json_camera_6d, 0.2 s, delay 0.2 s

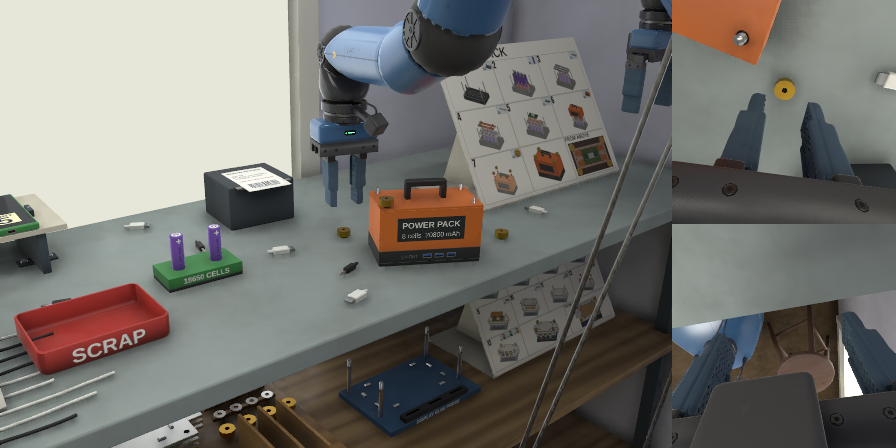R 541 -212 1193, 0 93 36, 80 -22 56, 94. L 13 -44 1087, 0 93 36, -94 12 -32, 32. Base. Camera 417, 0 -93 -36
{"right": {"position": [0.541, -0.212, 1.193], "rotation": [-0.603, -0.285, 0.745, 0.798, -0.216, 0.563], "gripper": 0.094}, "left": {"position": [0.013, -0.044, 1.087], "rotation": [0.346, 0.335, -0.876, -0.938, 0.125, -0.323], "gripper": 0.032}, "base": [0.000, 0.000, 0.000]}

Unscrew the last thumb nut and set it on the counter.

{"right": {"position": [0.541, -0.212, 1.192], "rotation": [-0.603, -0.285, 0.745, 0.798, -0.216, 0.563], "gripper": 0.094}, "left": {"position": [0.020, -0.096, 1.052], "rotation": [-0.023, 0.353, -0.935, -1.000, -0.009, 0.022], "gripper": 0.032}, "base": [0.000, 0.000, 0.000]}
